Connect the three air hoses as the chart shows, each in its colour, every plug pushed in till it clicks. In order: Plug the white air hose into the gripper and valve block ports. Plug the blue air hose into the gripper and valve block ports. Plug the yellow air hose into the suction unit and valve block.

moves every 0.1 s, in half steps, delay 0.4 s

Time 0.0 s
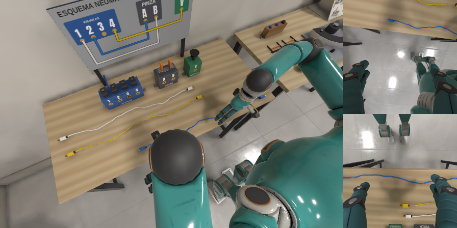C564 R568656324500600500413500450126t500425646i512574647m488574647e629608367 L502611261500600500586500551126t500575645i512426647m488426647e515579191

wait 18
Rt500501500i500499500m500499500 Lt500499500i500501500m500501500
R500496500t500509500i500491500m500491500 L500496500t500491500i500509500m500509500
R500492500t500512500i500488500m500488500 L500492500t500488500i500512500m500512500
Rt500511499i500489499m500489499 Lt500489500i500511500m500511500
Rt500508499i500490499m500490499 Lt500492500i500511500m500511500
Rt500506500i500489500m500489500 Lt500494500i500511500m500511500
Rt500506500i500488500m500488500 Lt500494500i500511500m500511500
Rt500506500i500488499m500488499 Lt500494500i500511500m500511500
Rt500507500i500488494m500488494 Lt500493500i500511496m500511496
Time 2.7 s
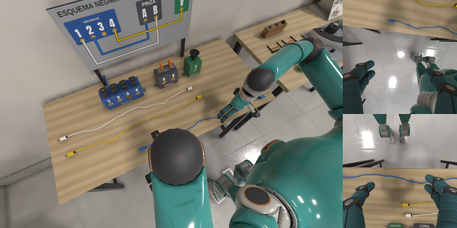C564 R568655324500600500413500450105t500438646i512560647m488560647e629608367 L502610261500600500586500551106t500562646i512439647m488439647e515578192

Rt500508500i500487489m500487489 L503502505503500496500t500492499i500511491m500511491
Rt500509500i500487486m500487486 L507506507503502492500t500492500i500513485m500513485
Rt500509496i500489490m500489490 L510508512506502489500t500491496i500511488m500511488e500500500
Rt500509492i500490495m500490495 L516510516508502485500t500491493i500511493m500511493e502500498
Rt500509488i500491498m500491498 L520510519510504483500t500491489i500510497m500510497e500502498
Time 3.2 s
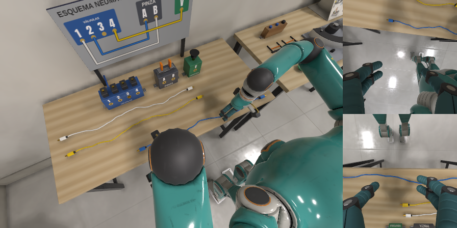C564 R568655324500600500413500450076t500448646i512541643m488541643e629608367 L502610261500600501586499551078t500552646i512457645m488457645e515578192

Rt500512487i500494499m500494499 L523512521513504480500t500488487i500506499m500506499e496504497
Rt500510492i500496500m500496500 L527512526516502476500t500490491i500505500m500505500e496506497
Rt500508496i500498500m500498500 L530510533516500472500t500492495i500503500m500503500e496506499
Rt500506499 L533506537519500468500t500494499e494506499
Rt500505500 L533500539523498465500t500495500e494508497
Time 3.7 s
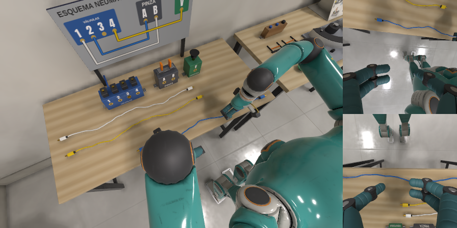C564 R568655324500600500413500450044t500463636i512524631m488524631e629608367 L506612265513599508586485548045t500537637i512475631m488475631e515579192

Rt500504500 L533494541526496461500t500496500e495510495
Rt500505499i500497499m500497499 L530490547526492459500t500495499i500502499m500502499e494510497
Rt500501500i500499500m500499500 L525482550528488458500t500497500i500501500m500501500e495508495
Rt500503499i500497499m500497499 L519474553529482456500t500498499i500502499m500502499e495510495
Rt500500501i500501500m500501500 L508468556529478454500t500500501i500499500m500499500e495512495
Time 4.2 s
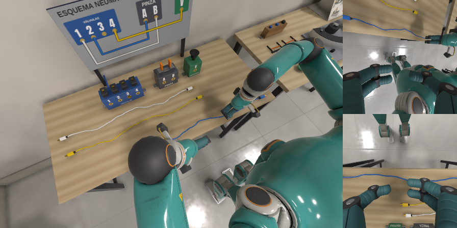C564 R568655324500600500413500450029t500475629i512521631m488521631e629608367 L515614275541588525577452542030t500525630i512479631m488479631e513581191

L494466558529472450500e493512495
L477462559529466450500e493512493
L460462557527462449500e493512495
L440468554523456449500t500500499e494514497
L424472552521452452500e497510495
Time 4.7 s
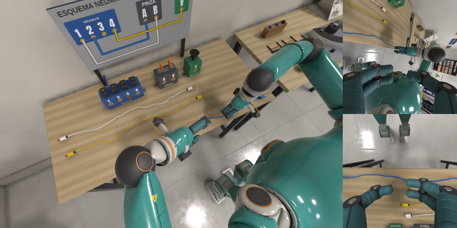C564 R568655324500600500413500450024t500479629i512520630m488520630e629608367 L521607291565554553543416534025t500522629i512480630m488480630e512583190

L414482548520448460500e501504496
L407494543515444468500e505498497
L400512534508440473500e507496497
L394532521499438476500e507496497
L390558506487438476500e507494497
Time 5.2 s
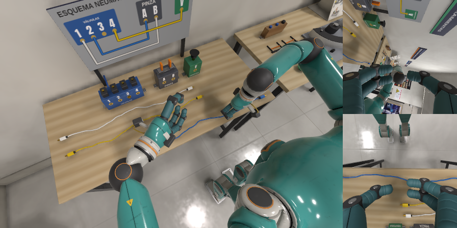C564 R568655324500600500413500450026t500478630i512521630m488521630e629608367 L505597306551510585489402518026t500522629i512479630m488479630e510587189

L394582491477438475500e507494497
L402602476470440471500e504496499
L417606470464448467500
L430584478469454463500
L438548495477460460500
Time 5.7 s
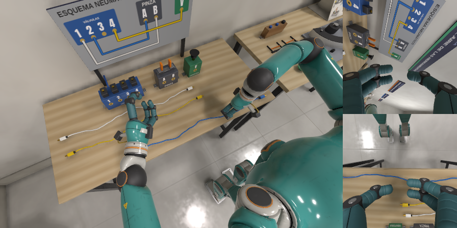C564 R568655324500600500413500450026t500478630i512521630m488521630e629608367 L475606313498504600460409503026t500522629i512479630m488479630e510586189

L445524506484462459500
L452516507487462462500e464524525
L461512507489462462500e462532523
L469510502490462460500e464530527
L480510499490464460500e467526530
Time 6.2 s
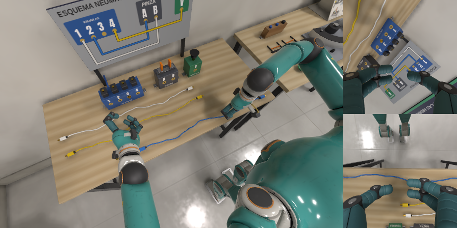C564 R568655324500600500413500450026t500478630i512521630m488521630e629608367 L454628307463537585430429501026t500522629i512479630m488479630e507589190

L488510498489464462500e469522532
L497512495490464460500e471522536
L499516490490458454500
L501528482495450447500
L501538480500442445500
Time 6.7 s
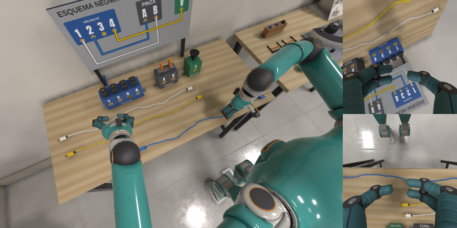C564 R568655324500600500413500450026t500478630i512521630m488521630e629608367 L445632308455562564411461475026t500522629i512479630m488479630e496597199

L501542478499440449500
L501540480501442454500
L505534480500444458500
L508530483495444461500
L508526483495446465500e492504525
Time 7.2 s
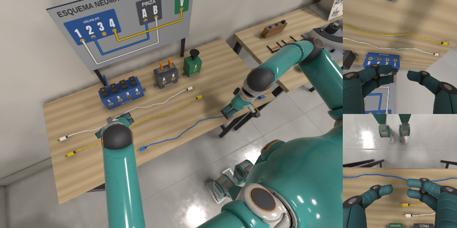C564 R568655324500600500413500450026t500478630i512521630m488521630e629608367 L445639303463582543421497438026t500522629i512479630m488479630e491601206

L510524483494450469500e493498521
L512520484492448471500e495496521
L512518486492454475500e493502521
L512512488491458479500e493504519
L512510488491460480500e495502518
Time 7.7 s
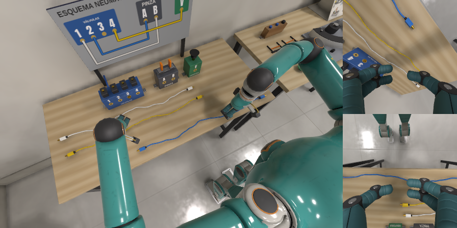C564 R568655324500600500413500450026t500478630i512521630m488521630e629608367 L447648298477594526465517408026t500522629i512479630m488479630e488604212

L512506490490464484500e495500518
L512506490490468486500e496500516
L509504491492472489500e498498512
L507504493493476491500
L507500493493478491500
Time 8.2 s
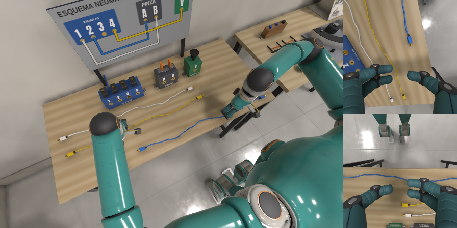C564 R568655324500600500413500450026t500478630i512521630m488521630e629608367 L451652294490599512510513401026t500522629i512479630m488479630e486604218

L507500495493482493500
L505500497495486495500
L505500497496490497500
L503500496498494498500
hold
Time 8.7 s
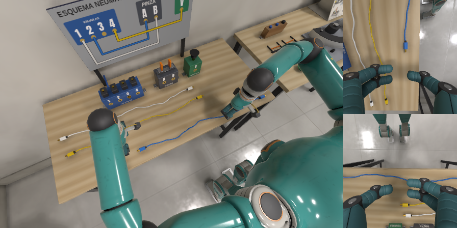C564 R568655324500600500413500450026t500478630i512521630m488521630e629608367 L454653291498600503535503406026t500522629i512479630m488479630e485604221

L500500500
hold
hold
hold
B501503500
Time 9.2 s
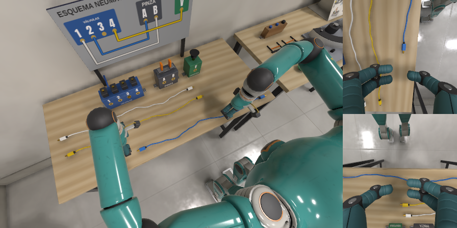C564 R568655324500600500413500450026t500478630i512521630m488521630e629608367 L455653291500600500541500409026t500522629i512479630m488479630e485604222

B503508500
B505513500
B507517500
B509521500
B510524500
B511527500
L498502500500498500500 B512530500
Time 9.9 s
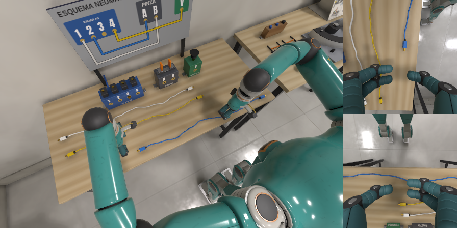C564 R564655323500600500413500450026t500478630i512521630m488521630e625608366 L451652290500600500541500409026t500522629i512479630m488479630e482604222

B513533500
B514535500
B515536500
B515537500
B515537499
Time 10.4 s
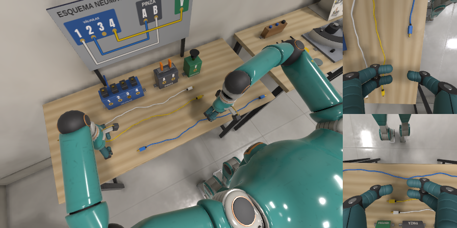C564 R549655321500600500413500450026t500478630i512521630m488521630e611608364 L435653288500600500542500409026t500522629i512479630m488479630e467604220

B514537499
B514536500
B514534500
B513532500
B512530500
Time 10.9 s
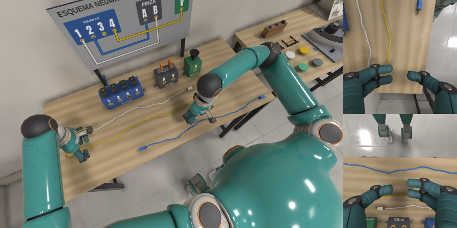C564 R527655318500600500413500450026t500478630i512521630m488521630e589608361 L413653285500600500541500409026t500522629i512479630m488479630e446604217

B511527500
B510524500
B508520500
B506516500
B504512500
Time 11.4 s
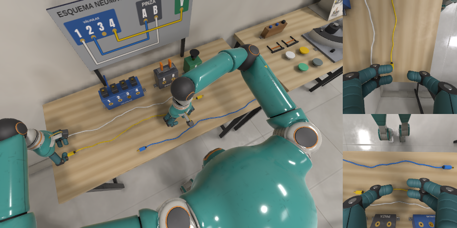C564 R508655316500600500413500450026t500478630i512521630m488521630e570608358 L394653282500600500542500409026t500522629i512479630m488479630e426604214

B503507500
hold
hold
hold
hold
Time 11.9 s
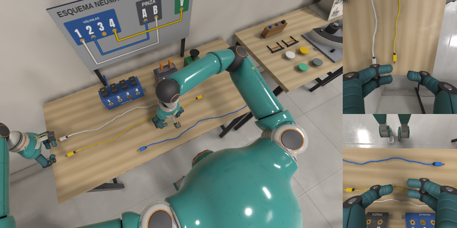C564 R498655314500600500413500450026t500478630i512521630m488521630e559608357 L384653281500600500542500409026t500522629i512479630m488479630e415604212

hold
hold
hold
hold
R506504513500508500500 L495510507
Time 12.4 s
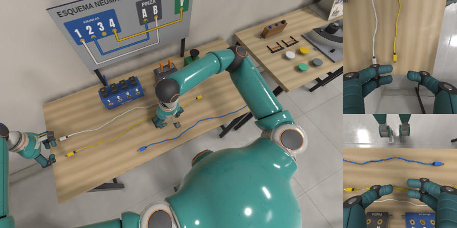C564 R498655314500600500413500450026t500478630i512521630m488521630e558608357 L384653281500600500542500409026t500522629i512479630m488479630e414604213

R512510526500518500500 L488520514
R518516541500528500500 L486524516
R523518550500536500500 L486524516
R527518554500538500500 L488524516
R527518554500538500500 L488524516
R525518552500538500500 L486522516
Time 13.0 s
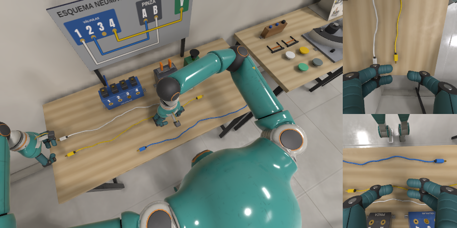C564 R499656317500600500410500456026t500478630i512521630m488521630e561609358 L383655282500600500541500409026t500522629i512479630m488479630e414604214

R525518552500538500500 L486522516
R527518554500538500500 L486524516
R527520554500538500500 L488524516
R525520554500536500500 L486524516
R525518554502536500500 L486524516
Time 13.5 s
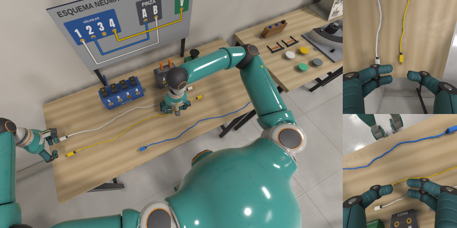C564 R507661332500600499400500493026t500478630i512521630m488521630e575612364 L379662287500600500541500409026t500522629i512479630m488479630e412607221

R525518554502538500500e540500504 L486524516
R527518552500538500500 L488522516
R527518552500538500500 L488522516
R525520552500538500500 L487522518
R525518554500536500500 L485522518
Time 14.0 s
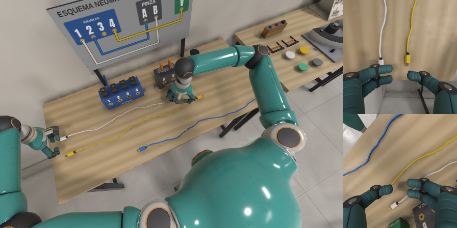C564 R513666346500600500403500525026t500478630i512521630m488521630e585615366 L375668291500600500541500409026t500522629i512479630m488479630e412609225

R525520554500536500500 L485522518
R523522552500538500500 L487522520
R521528549500538500500 L487522520
R517532549502538500500 L487522520
R514538544502536500500 L489520521
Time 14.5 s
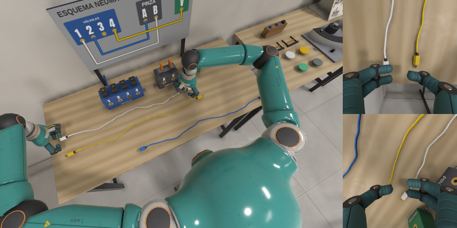C564 R520671361500600500418500558026t500478630i512521630m488521630e594616366 L372674296500600500541500409026t500522629i512479630m488479630e411613232

R507534533500532500500 L489520521
R503528521500528500500 L489518521
R500518512502520500500e500500500 L492514515
R499510506502512500500 L495508507
R500504502 L497504504
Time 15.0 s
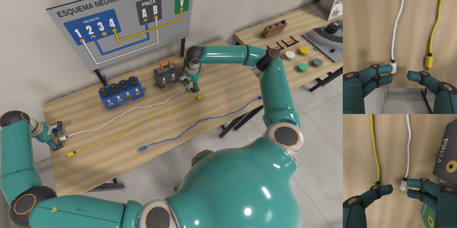C564 R525679374500600500444500583026t500478630i512521630m488521630e599620366 L368680301500600500541500409026t500522629i512479630m488479630e411617240

hold
hold
hold
R500508500 L500510500500498500500
R498518498 L502520500
